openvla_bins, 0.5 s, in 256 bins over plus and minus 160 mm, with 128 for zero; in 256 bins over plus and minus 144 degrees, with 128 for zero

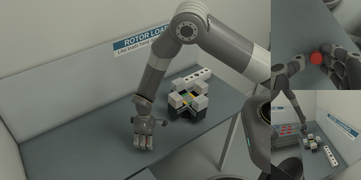R 51 246 1159, 6 76 65, -23 64 -73, 30, tips 0 -27 176, 30 22 178, 0 26 178, -30 23 178. Base. Camera 980, -6 -76 -65

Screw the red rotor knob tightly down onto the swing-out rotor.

128 128 128 128 128 128 52 128 127 128 128 122 128 128 127 128 128 124 128 128 128 128
